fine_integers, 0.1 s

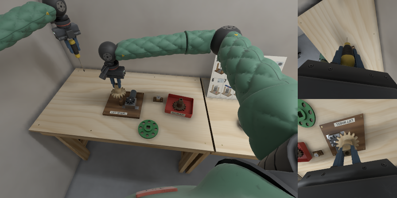R 722 -25 189, 0 0 -100, 42 91 0, 21. L 923 149 332, 0 0 -100, 47 -88 0, 29. Base. Head -18 49. Camera 141 -24 720, 61 -20 -76, -31 -95 0
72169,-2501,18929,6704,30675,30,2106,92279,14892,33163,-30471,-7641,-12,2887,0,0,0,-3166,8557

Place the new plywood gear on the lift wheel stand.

72070,-2492,15480,6705,30684,21,2,92273,14878,33183,-30472,-7639,-12,46,-3,-1,-1,-3138,8541
